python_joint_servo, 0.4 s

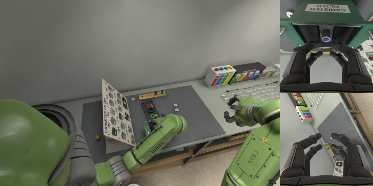R joints -2 -19 78 90 127 139 -53, 540 -176 1216, 64 4 -76, -76 -3 -65, 25, tips 18 -20 147, 18 20 146, -18 20 147, -18 -20 147. L joints -29 -11 33 91 108 123 109, 500 102 952, 42 32 -85, -64 77 -2, 21, tips 18 18 146, 18 -19 146, -18 -18 147, -18 18 147. Torso joints 797. Base. Camera 103 36 1642, 60 31 -74, 46 -89 0
right.servo_j([-0.043, -0.336, 1.358, 1.571, 2.225, 2.423, -0.925])
right.gripper.move(0.025)
right.move_thumb(0.018, -0.020, 0.147)
right.move_index(0.018, 0.020, 0.146)
right.move_middle(-0.018, 0.020, 0.147)
right.move_ring(-0.018, -0.020, 0.147)
left.servo_j([-0.510, -0.187, 0.581, 1.592, 1.887, 2.141, 1.897])
left.gripper.move(0.021)
left.move_thumb(0.018, 0.018, 0.146)
left.move_index(0.018, -0.019, 0.146)
left.move_middle(-0.018, -0.018, 0.147)
left.move_ring(-0.018, 0.018, 0.147)
torso.move(0.797)
base.move(0.000, 0.000, 0.000)

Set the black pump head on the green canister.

right.move_index(0.018, 0.020, 0.147)
right.move_middle(-0.018, 0.021, 0.147)
left.servo_j([-0.506, -0.197, 0.675, 1.599, 1.802, 2.266, 1.770])
left.gripper.move(0.022)
left.move_thumb(0.018, 0.020, 0.147)
left.move_index(0.018, -0.020, 0.146)
left.move_middle(-0.018, -0.019, 0.147)
left.move_ring(-0.018, 0.019, 0.147)
base.move(0.000, 0.000, -0.001)
